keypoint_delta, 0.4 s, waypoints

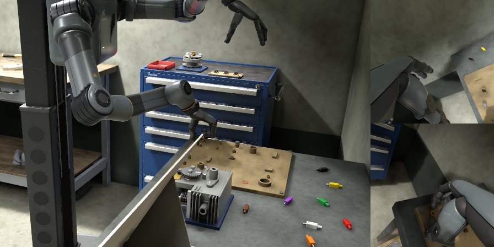R 87 524 1375, 0 100 1, 94 0 35, 7, tips 18 29 107, 25 63 108, 6 43 75, -13 41 67. L 211 160 1391, 0 100 0, -100 0 9, 96, tips 17 13 122, 29 -106 123, 6 -107 125, -18 -107 121. Base. Camera 522, 1 32 95, 100 -4 0

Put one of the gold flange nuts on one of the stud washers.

R500500500507501502493501497t500505500i500493500m500500500r500500500 L500500500 B500500500
